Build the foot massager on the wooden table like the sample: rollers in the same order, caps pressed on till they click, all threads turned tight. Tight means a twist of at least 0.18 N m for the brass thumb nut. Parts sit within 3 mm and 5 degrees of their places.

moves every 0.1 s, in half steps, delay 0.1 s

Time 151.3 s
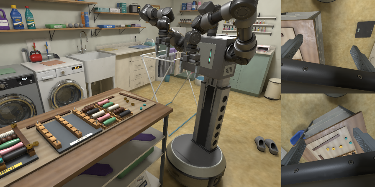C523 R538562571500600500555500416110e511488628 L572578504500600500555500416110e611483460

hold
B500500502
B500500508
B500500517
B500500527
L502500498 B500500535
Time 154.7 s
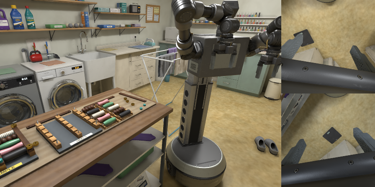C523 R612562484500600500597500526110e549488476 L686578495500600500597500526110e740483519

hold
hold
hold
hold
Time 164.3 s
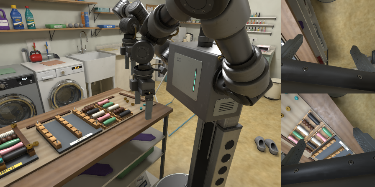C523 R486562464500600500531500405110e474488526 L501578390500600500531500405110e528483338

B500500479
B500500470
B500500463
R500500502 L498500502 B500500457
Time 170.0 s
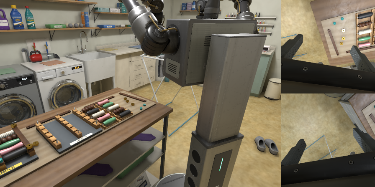C523 R593535542500600500407500464110e655461557 L521551522500600500407500463110e470456493

hold
L486518511500490500460
L468542523500478500460
L445568532500460500460
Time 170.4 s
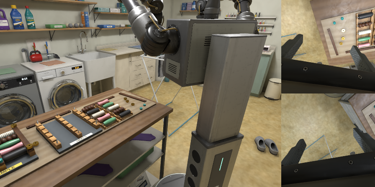C523 R594535541500600500407500464110e655461557 L519554524500600500410500457101e469459495

L431580531500444500460
L420586517500436500460
L416586501500434500472e441562500
L416584489502434500500
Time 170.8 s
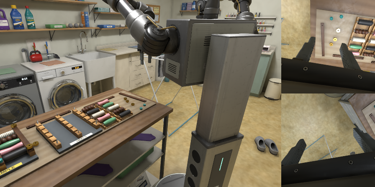C523 R593535542500600500407500464110e655461557 L503571528500600499434500425044e458472498

L419584482502432502500
L419584472500432502500
R500500500 L421582463500432500500e430578468
L430578447500434500500e425582454
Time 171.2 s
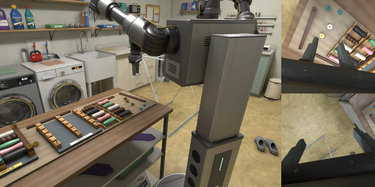C523 R594535542500600500407500464110e655461557 L487588523500600500476500403044e444486493

L441576431500434500500e427588446
L452576418500432502500e433592442
L460574414500434502500e445582442
L462578418500434500500e449584433
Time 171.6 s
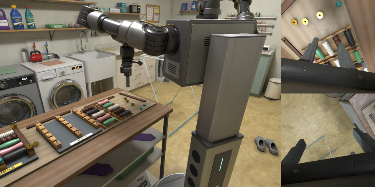C523 R593535542500600500407500464110e655461557 L477604508500600500522500403044e431504482

L460582427500434500500e454586426
L453588442500434500500e462588426
L450586457500438500500e473584428
Re500500498 L460574474500450500500e482566444
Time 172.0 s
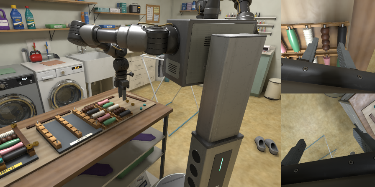C523 R593535542500600500407500464110e655461557 L469619496500600500559500419044e425517471

L474554485500466502500
L487528495500482502500
hold
hold
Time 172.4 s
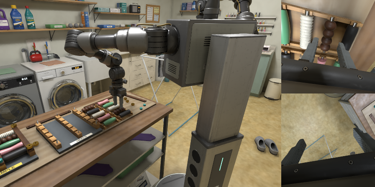C523 R593535542500600500407500464110e655461557 L464628493500600500575500434044e422527463

hold
hold
L500508502
L501518504
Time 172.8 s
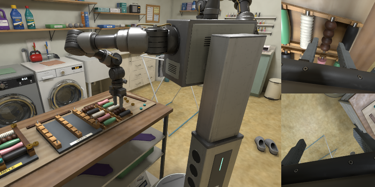C523 R593535542500600500407500464110e655461557 L464629493500600500575500433044e422527463

L501540504
L500554502
L500546500
L500524500
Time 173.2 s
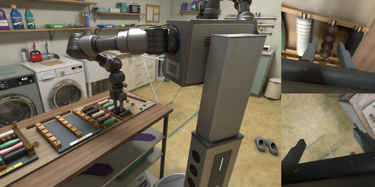C523 R593535542500600500407500464110e655461557 L464638494500600499575500433044e423533465

L500506500502500500500
L502500500
hold
L500500500500500500460
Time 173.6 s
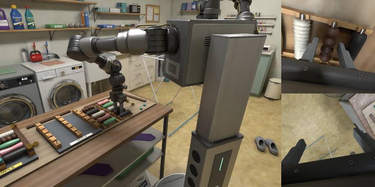C523 R593535542500600500407500464110e655461557 L464638494500600500575500433044e423533464

L500500500500500500460
L500500500500500500460
L500500500500500500462
hold
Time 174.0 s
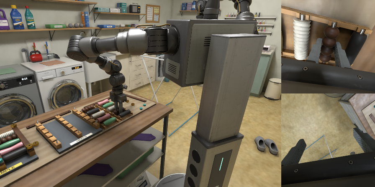C523 R593535542500600500407500464110e655461557 L464638494500600500575500433028e423533464

hold
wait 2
L500476500
L498452498500496500500
L483430489500474500500
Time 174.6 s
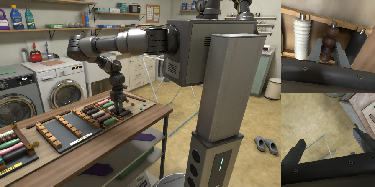C523 R593535542500600500407500464110e655461557 L464636494500600500575500433028e423531463

L462428475500448500500
L437442462500424500500e478458406
L418468452500410500500e483472391
L407488444500402498500e492486385
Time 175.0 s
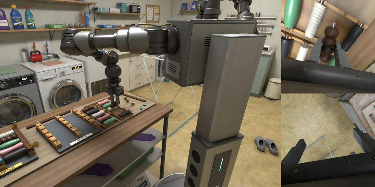C523 R594535542500600500407500464110e655461557 L456623489500600501594500466028e419523447

L402496443500400500500
L407500444498400500500
L407500444498400500500
L407500446500402500500
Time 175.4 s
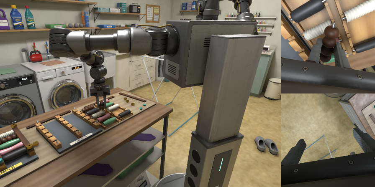C523 R593535542500600500407500464110e655461556 L437622477501600500594499535028e420523425

L405500444500402500500
L407500444498402500500e512498442
L407500444498400502500e513496454
L407500446501402504500
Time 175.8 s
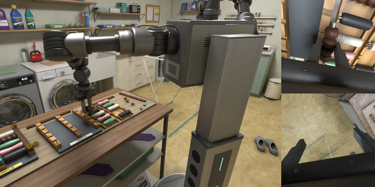C523 R593534542500600500407500464110e655461557 L418622466501600500551499586028e422523412

L405502444500400508500
L407500444500402508500
L407500446498402511500
L407506446498402509500
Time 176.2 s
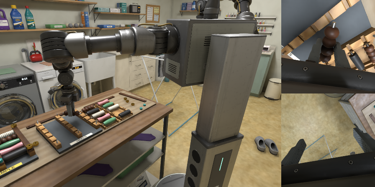C523 R593535542500600500407500464110e655461557 L399623455497600500484500599028e424524407

L414514450495406507500
L433526465497422505500
L461532478496444503500
L482524492498470502500
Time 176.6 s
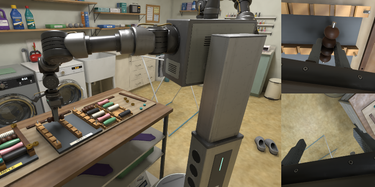C523 R593535542500600500407500464110e655461557 L384627446495600495431500572028e422524413

L496508499
hold
L502498500500500500500
hold
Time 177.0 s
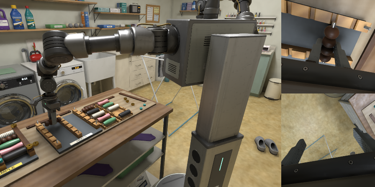C523 R593535542500600500407500464110e655461557 L382629445494600494425500566028e422525414

hold
hold
hold
L502498502
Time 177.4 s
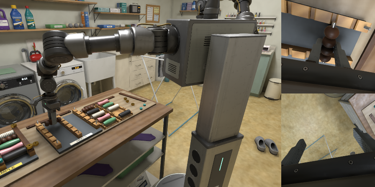C523 R593535542500600500407500464110e655461557 L382629445495600494425500566028e422525414

hold
hold
hold
L500510500
L500520502502500500500
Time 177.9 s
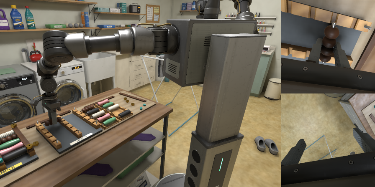C523 R593535542500600500407500464110e655461557 L382629446495600494425500566028e422525414

L500526500505500495500
L500524500511500492500
L500520498511500492500
L500514500507500494510
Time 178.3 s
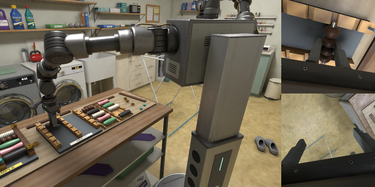C523 R593535542500600500407500464110e655461557 L382634445498600498425500566028e422526416

L500506500504500497507
hold
hold
hold
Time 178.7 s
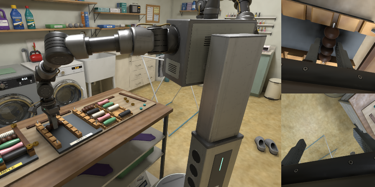C523 R593535542500600500407500464110e655461557 L382635446500600501425500566035e422526417

hold
hold
L500476500
L503452504500500500509
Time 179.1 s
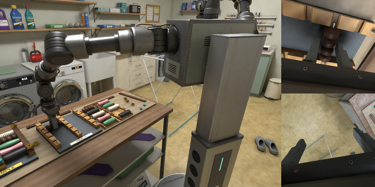C523 R593535542500600500407500464110e655461557 L382634446500600500425500566035e422526416

L518442527
L538450555
L554468581
L562484593
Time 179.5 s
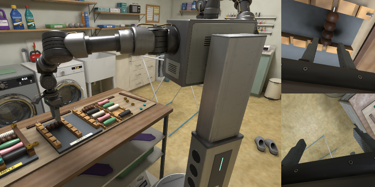C523 R593535541500600500407500464110e655461557 L388624454500600501425499566044e422524413

L565496597
L563500595
L565500595500500500500
L565498597
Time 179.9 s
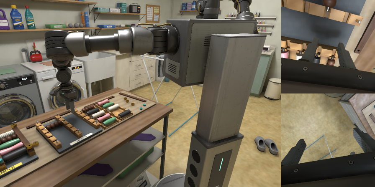C523 R593535542500600500407500464110e655461557 L401623474500600500425500566044e420524424

L565498597
L563500597e494498587
L565500597
L565498597
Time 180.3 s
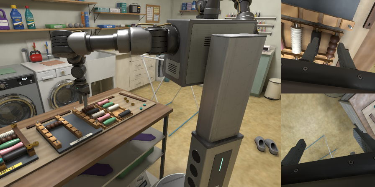C523 R593535542500600500407500464110e655461557 L414623493500600500425499566044e419524440

L565500597
L562500593
L562504593
L557510586
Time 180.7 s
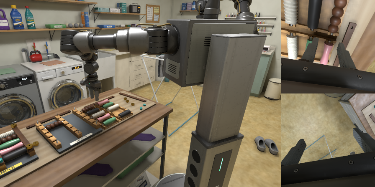C523 R593535542500600500407500464110e655461557 L426623512500600500425500566044e421526459

L544520566
L527526539
L512520516
hold
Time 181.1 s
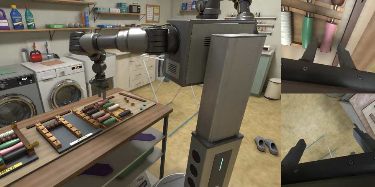C523 R593535542500600500407500464110e655461557 L433628522500600500425500566044e424529469

hold
hold
hold
L500518502
